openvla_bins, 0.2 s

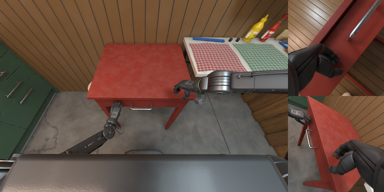R 183 -4 528, 0 54 84, -63 -65 42, 29, tips 13 18 105, 18 60 105, 3 61 106, -10 61 102, -23 62 92. L -167 80 732, 1 -27 96, -27 93 26, 22, tips 13 -22 105, 18 -57 106, 4 -56 105, -11 -57 102, -23 -59 92. Base. Head 0 57. Camera 1346, 0 -54 -84

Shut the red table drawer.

128 128 128 128 128 128 90 128 128 128 128 128 128 128 128 128 128 128 128 128 128 128 128 127 129 128 128 128 77 128 128 128 128 128 128 128 128 128 128 128 128 128 128 128 128 128 128 128 128
